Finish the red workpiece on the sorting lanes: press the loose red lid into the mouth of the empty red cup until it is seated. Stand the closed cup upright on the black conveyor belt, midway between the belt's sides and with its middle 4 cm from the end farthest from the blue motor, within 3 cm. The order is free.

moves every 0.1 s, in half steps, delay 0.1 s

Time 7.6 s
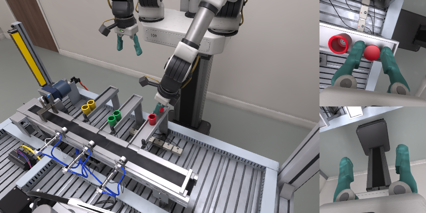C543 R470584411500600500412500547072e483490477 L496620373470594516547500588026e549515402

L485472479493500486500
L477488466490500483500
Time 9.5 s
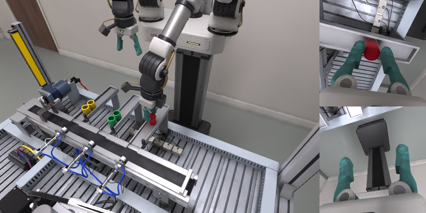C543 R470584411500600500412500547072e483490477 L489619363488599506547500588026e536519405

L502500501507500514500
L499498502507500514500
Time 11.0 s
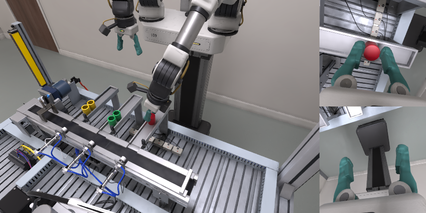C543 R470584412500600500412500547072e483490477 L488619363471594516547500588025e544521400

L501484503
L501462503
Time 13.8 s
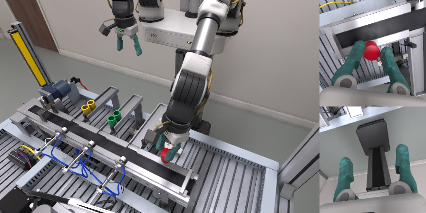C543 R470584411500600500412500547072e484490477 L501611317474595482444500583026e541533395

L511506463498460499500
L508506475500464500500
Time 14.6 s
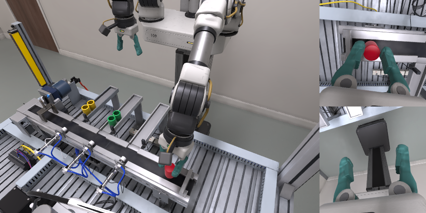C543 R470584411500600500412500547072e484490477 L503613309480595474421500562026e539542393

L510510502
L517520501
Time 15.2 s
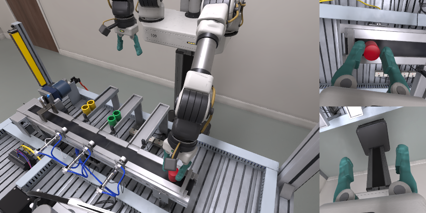C543 R470584411500600500412500547072e484490477 L506618308480595475421500562026e540543393

L500504504
hold
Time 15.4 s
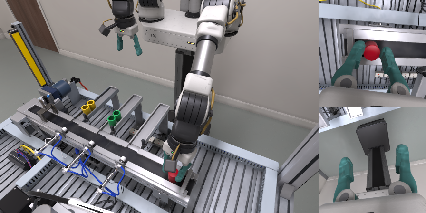C543 R470584411500600500412500547072e484490477 L505619308480595474421500562026e540545392

hold
hold
L501498503500500500516
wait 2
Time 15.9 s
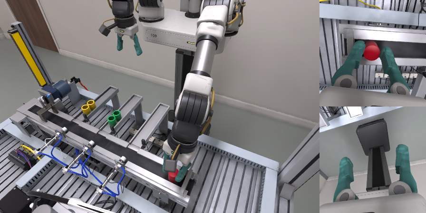C543 R470584411500600500412500547072e484490477 L505619308480595474421500562026e540544392

hold
hold
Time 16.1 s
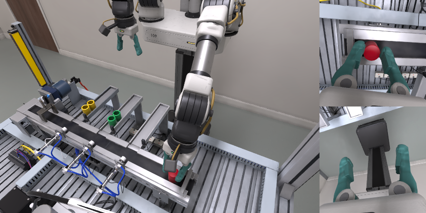C543 R470584411500600500412500547072e484490477 L505619308480595475421500562030e540545392

hold
L500492504
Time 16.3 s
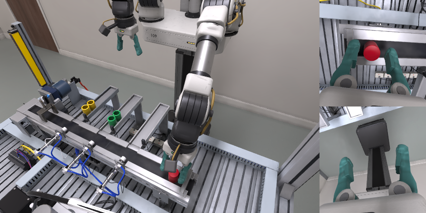C543 R470584411500600500412500547072e484490477 L505619308480595475421500562042e540545392

L500480504
L503464508500500500510
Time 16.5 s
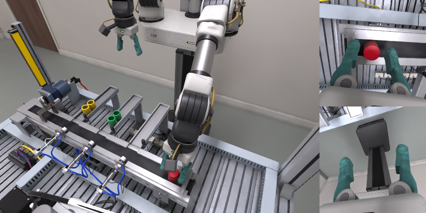C543 R470584411500600500412500547072e484490477 L505618308480595474421500562042e540544392

L505446513
L511436520500500500510
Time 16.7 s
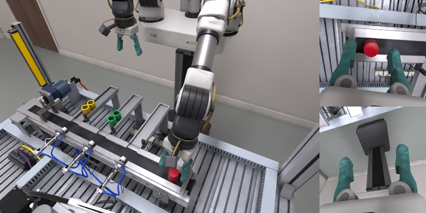C543 R470584411500600500412500547072e484490477 L506614309480595474421500562052e540542393

L516434529
L518440529501500498510
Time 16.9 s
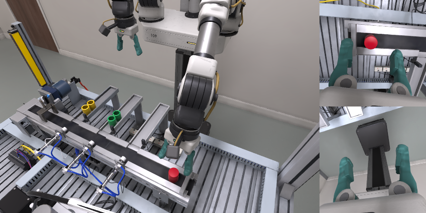C543 R470584411500600500412500547072e484490477 L507608311480594474421500562062e541535395

L515452526
L510470517
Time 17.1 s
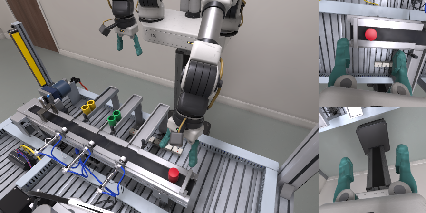C543 R470584411500600500412500547072e484490477 L509602314480595474421500562072e542528397

L505486509
L503496503500500500500
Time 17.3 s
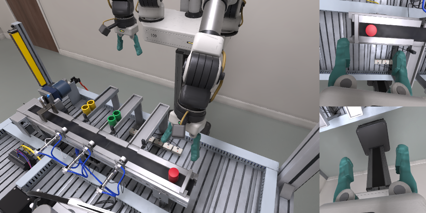C543 R470584411500600500412500547072e484490477 L509600315480595474421501562072e542524399

hold
hold
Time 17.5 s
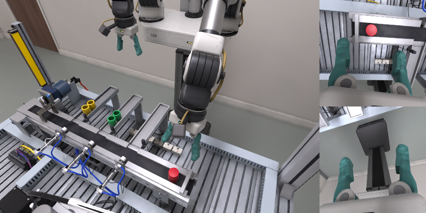C543 R470584411500600500412500547072e483490477 L510600315480595474421500562072e542524399

hold
hold
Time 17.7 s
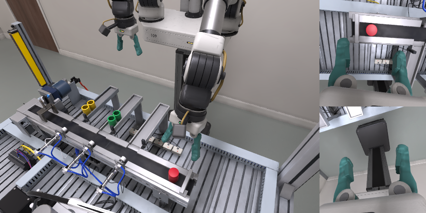C543 R470584411500600500412500547072e484490477 L510600315480595474421500562072e542524399

hold
hold
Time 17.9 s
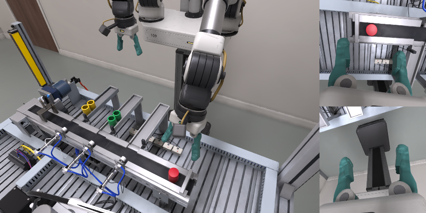C543 R470584411500600500412500547072e484490477 L510600315480595474421500562072e542524399

hold
hold
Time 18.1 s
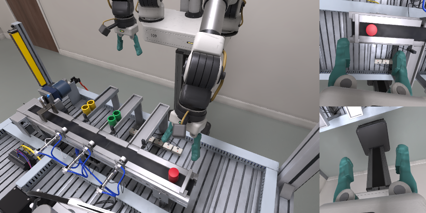C543 R470584411500600500412500547072e484490477 L510600315480595474421500562072e542524399

hold
hold
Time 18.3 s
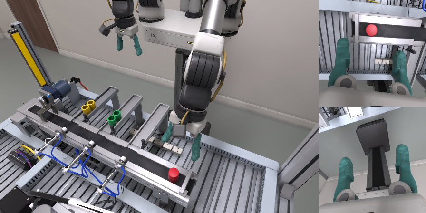C543 R470584411500600500412500547072e484490477 L510600315480595474421500562072e542524399

done
